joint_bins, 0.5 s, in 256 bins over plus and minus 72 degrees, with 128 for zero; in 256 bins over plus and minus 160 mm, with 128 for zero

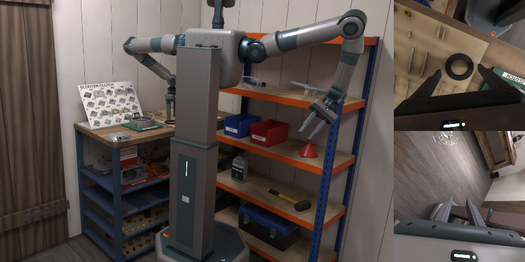R joints 11 112 -77 124 -71 62 -34, 17 -530 1044, -64 30 -71, -31 74 60, 42. L joints 75 89 -125 131 -129 55 -17, 269 464 910, 0 0 -100, -95 -31 0, 115. Torso joints 892. Base. Camera -1505 -943 1470, 80 54 -28, 57 -82 4

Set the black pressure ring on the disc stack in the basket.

128 128 128 128 128 128 128 85 123 123 126 123 123 123 133 229 128 128 128 128
